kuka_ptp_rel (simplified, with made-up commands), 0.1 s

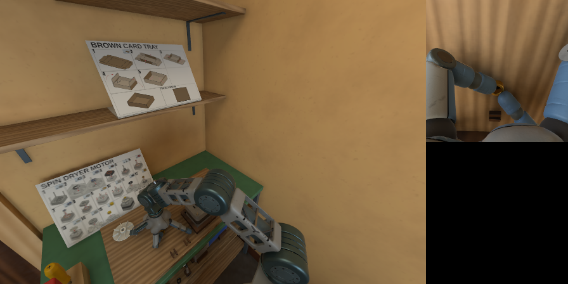R joints 59 -104 45 78 0 56 67, 475 195 12, 0 0 -100, 93 -37 0, 11, tips 0 -14 128, 125 0 137, 0 15 128, -125 0 137. Torso joints 580. Base. Camera 23 129 727, 80 -33 -50, -38 -93 0

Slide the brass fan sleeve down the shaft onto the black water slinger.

PTP_REL {A1 -0.04, A2 0.10, A3 -0.03, A4 -0.05, A5 -0.02, A6 0.08, A7 -0.05}
GRIP(0.0)
SET_index({index_x -1.1, index_y 0.0, index_z 1.1})
SET_ring({ring_x 0.9, ring_y 0.0, ring_z 1.4})
